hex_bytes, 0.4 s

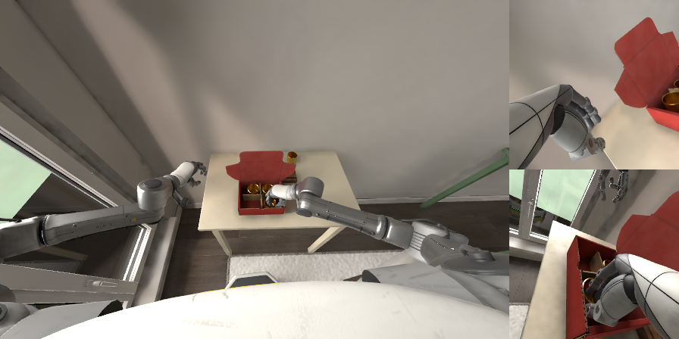R 93 742 357, -8 100 -1, -88 -7 47, 13, tips 16 36 134, 25 65 136, 6 64 136, -11 44 69. L -233 605 415, 13 93 35, -33 38 -87, 26, tips 15 -30 134, 26 -72 135, 7 -72 136, -11 -44 71. Base. Head -6 53. Camera 799, 0 80 60, 100 0 0

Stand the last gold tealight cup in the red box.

80C80E75E800800800E247FE80E803800800800800800800800800800800800800800800800C17800800800800800800800800800800800800800800800800800
